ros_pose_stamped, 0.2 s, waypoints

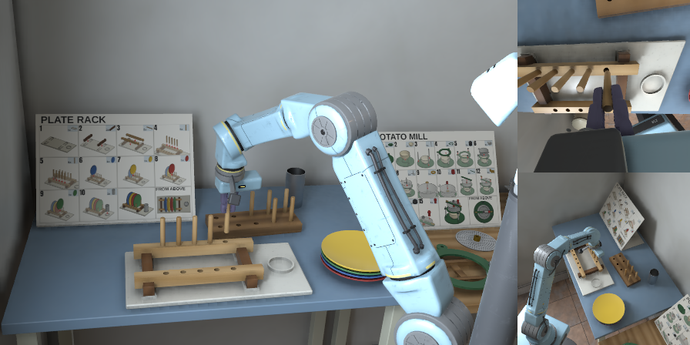R 615 -84 999, 12 -7 -99, -51 -86 0, 10. Camera -153 886 1638, 52 -75 -40, -80 -59 6
pose: {position: {x: 0.6147, y: -0.0842, z: 0.9987}, orientation: {x: 0.962, y: -0.264, z: 0.069, w: 0.017}}
gripper: {position: 0.0102}

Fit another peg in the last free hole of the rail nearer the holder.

pose: {position: {x: 0.6117, y: -0.0795, z: 0.9841}, orientation: {x: 0.962, y: -0.263, z: 0.067, w: 0.018}}
gripper: {position: 0.0000}
